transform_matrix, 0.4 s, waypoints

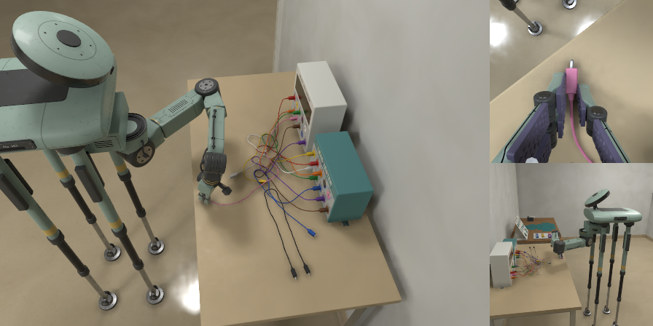R 458 -105 22, -19 15 -97, 60 80 0, 12. Base. Camera 493 -907 1175, 9 63 -77, 99 -14 0
matrix: -0.778 0.599 -0.189 0.458 0.581 0.801 0.146 -0.105 0.239 0.003 -0.971 0.022; gripper: 0.012
base: 0.000 0.000 0.000

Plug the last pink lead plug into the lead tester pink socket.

matrix: -0.887 0.407 -0.219 0.487 0.395 0.913 0.098 -0.115 0.240 0.001 -0.971 0.072; gripper: 0.000
